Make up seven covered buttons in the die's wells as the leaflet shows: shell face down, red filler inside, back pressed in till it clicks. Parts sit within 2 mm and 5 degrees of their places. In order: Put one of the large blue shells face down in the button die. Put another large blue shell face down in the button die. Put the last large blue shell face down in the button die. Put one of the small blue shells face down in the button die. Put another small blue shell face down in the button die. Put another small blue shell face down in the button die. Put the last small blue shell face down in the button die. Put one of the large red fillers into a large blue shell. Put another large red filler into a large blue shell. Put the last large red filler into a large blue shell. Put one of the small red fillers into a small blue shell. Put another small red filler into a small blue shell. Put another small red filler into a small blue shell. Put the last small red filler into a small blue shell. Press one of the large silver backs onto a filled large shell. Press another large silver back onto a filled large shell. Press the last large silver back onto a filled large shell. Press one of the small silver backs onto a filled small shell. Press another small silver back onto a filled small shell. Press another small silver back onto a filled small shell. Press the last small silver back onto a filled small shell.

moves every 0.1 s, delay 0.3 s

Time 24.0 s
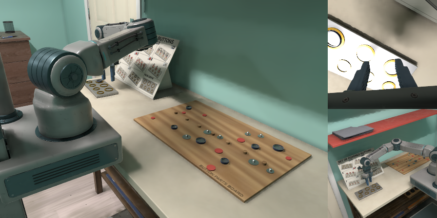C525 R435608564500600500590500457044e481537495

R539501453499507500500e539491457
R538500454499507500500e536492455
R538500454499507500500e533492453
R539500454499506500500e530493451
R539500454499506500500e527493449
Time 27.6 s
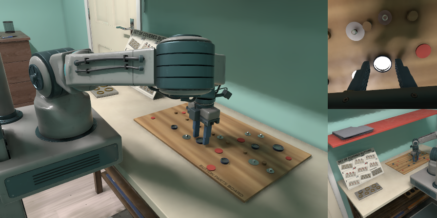C525 R533617439500600500548500412044e508530360

R500500500500500500486
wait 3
R500499500500500500496
R500494500
R499488502500499500500
R493483508500498500500e500493503
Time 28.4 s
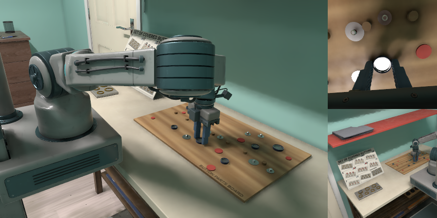C525 R533617439500600500548500412033e508530360

R486482517500497500500e504492510
R477486527499495500500e510492519
R470490536500493500500e514492528
R465495541500493500500e518498535
R463498543500493500500e519499539
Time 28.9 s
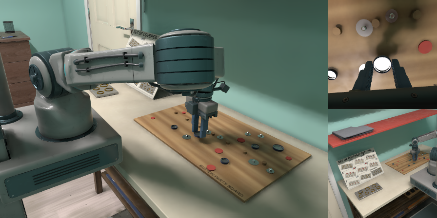C525 R530611443500600500550500413033e508527362

R463500543500493501500e519500544
R464500543500493501500e517500547
R464500543500493500500e515501551
R463500544501493500500e513503551
R463499544501493500500e510503554
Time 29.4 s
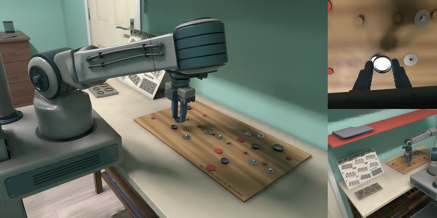C525 R513608463500600500560500420033e518525380

R463500543501493500500e506503557
R463500544500493500500e503504559
R463500544500493501500e499504559
R463499544500493501500e496505558
R463500543501494500500e492505557
